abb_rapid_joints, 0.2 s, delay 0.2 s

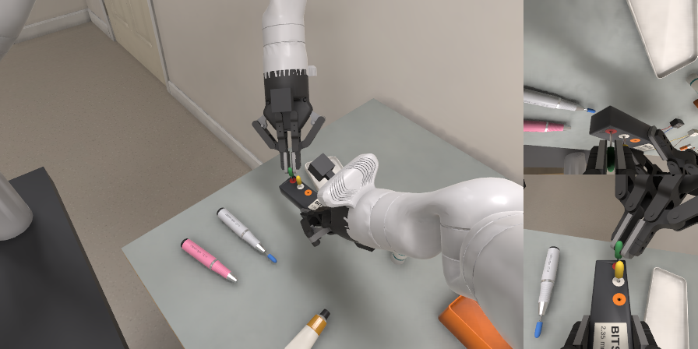R joints -26 39 -38 105 -36 37 123, 532 -122 123, 12 70 -71, 97 6 22, 35. L joints 18 48 -1 63 -37 80 -49, 544 -28 153, -30 -54 -78, 69 -69 22, 7. Camera 239 -358 613, 39 54 -75, 81 -59 1
T_ROB_R: MoveAbsJ [-26.2,39.2,-38.1,105.0,-35.9,36.8,123.5], vmax, fine, tool0;
T_ROB_R: g_MoveTo 35.0;
T_ROB_L: MoveAbsJ [17.6,48.0,-1.3,62.7,-37.3,79.8,-48.9], vmax, fine, tool0;
T_ROB_L: g_MoveTo 6.5;

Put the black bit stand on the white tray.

T_ROB_R: MoveAbsJ [-26.6,39.4,-38.6,105.0,-36.2,36.9,123.9], vmax, fine, tool0;
T_ROB_R: g_MoveTo 25.6;
T_ROB_L: MoveAbsJ [14.6,42.1,-2.1,79.8,-47.0,64.6,-49.9], vmax, fine, tool0;
T_ROB_L: g_MoveTo 0.2;
